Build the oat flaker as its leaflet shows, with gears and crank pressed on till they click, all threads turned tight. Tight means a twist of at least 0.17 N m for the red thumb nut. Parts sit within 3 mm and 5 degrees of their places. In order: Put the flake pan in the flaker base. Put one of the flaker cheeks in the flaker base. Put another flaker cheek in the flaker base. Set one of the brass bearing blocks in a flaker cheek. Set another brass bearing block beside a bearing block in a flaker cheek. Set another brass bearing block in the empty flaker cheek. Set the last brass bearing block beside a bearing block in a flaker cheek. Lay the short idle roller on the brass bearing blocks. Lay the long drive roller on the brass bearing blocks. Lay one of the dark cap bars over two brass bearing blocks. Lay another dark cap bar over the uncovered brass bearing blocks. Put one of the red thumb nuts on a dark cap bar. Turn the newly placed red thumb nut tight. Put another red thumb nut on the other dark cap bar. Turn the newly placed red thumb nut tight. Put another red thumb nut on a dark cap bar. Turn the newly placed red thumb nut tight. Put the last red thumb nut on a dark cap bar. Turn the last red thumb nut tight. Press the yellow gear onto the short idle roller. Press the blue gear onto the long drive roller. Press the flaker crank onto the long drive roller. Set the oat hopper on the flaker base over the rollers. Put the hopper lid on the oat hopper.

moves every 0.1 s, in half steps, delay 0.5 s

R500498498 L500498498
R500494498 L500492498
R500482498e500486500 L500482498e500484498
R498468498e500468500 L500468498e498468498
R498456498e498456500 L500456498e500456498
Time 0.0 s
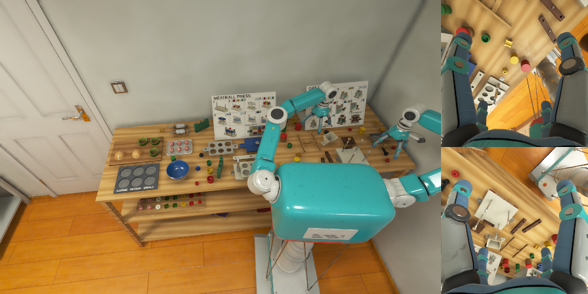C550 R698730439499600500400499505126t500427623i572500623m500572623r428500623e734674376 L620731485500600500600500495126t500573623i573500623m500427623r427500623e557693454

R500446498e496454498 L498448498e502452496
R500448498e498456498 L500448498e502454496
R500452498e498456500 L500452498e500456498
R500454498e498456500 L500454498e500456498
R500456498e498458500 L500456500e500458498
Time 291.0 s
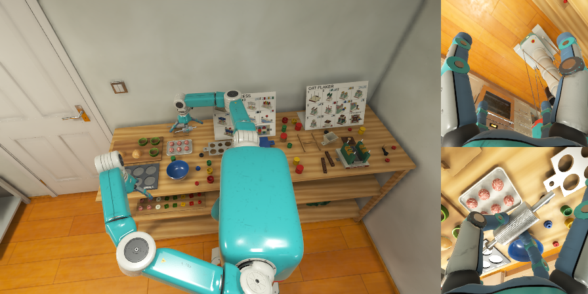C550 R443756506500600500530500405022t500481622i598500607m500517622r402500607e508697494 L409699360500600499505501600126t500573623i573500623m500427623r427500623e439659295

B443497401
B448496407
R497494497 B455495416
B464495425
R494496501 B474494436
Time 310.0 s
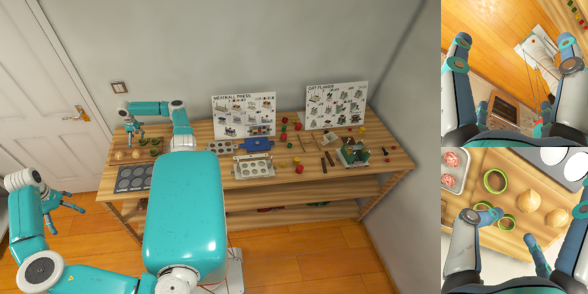C550 R358756491501600500401501515043t500472623i597500608m500528623r403500608e435704488 L343700342500600499492501600126t500573623i573500623m500427623r427500623e385659284

hold
hold
hold
hold
hold
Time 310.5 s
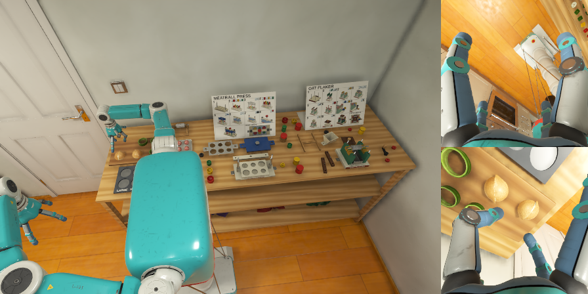C550 R338756485501600500400500510043t500472623i597500608m500528623r403500608e411704486 L331700335500600499487501599126t500573623i573500623m500427623r427500623e374659278

hold
R507496502
hold
hold
R500498500 B500500500
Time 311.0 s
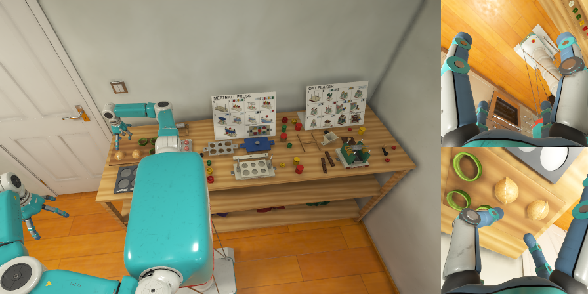C550 R344756488500600500401500513043t500472623i597500608m500528623r403500608e417704486 L331700338500600499490501600126t500573623i573500623m500427623r427500623e372659281

R506494504500502500500
R511490509501506502500
R524492521503512501500
R539498533504520501500
R553508549507528502500
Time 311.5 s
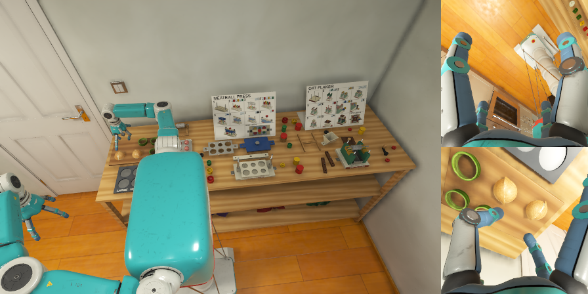C550 R343756488500600500401500513043t500472623i597500608m500528623r403500608e416704486 L332699338500600499490501600126t500573623i573500623m500427623r427500623e372659281

R565516560507534502500
R571522564508538504500
R571522564508540504500
R571524564508538504500
R572524566508538504500
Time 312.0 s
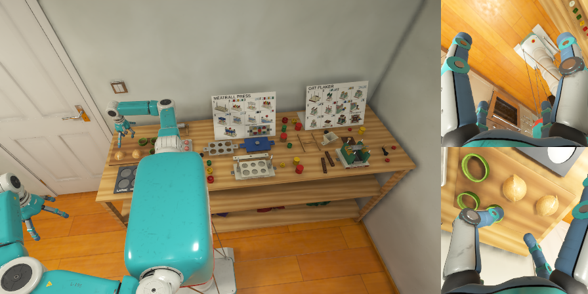C550 R350755494500600503403499525043t500472623i597500608m500528623r403500608e421702488 L332699338500600499490501600126t500573623i573500623m500427623r427500623e372659281

R572524566508538506500
R571524564508538506500
R573524564506538506500
R571524564506538506500
R571524564508538506500
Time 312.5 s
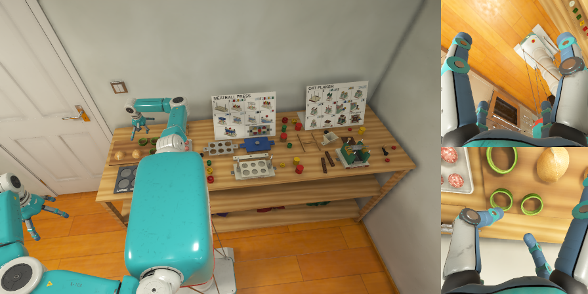C550 R369762511499600509418494557043t500472623i597500608m500528623r403500608e438700490 L332699338500600499490501600126t500573623i573500623m500427623r427500623e372659281

R570524562509538507500
R570526562507538508500
R570524562507538508500
R565526560507534508500
R559528554505532509500
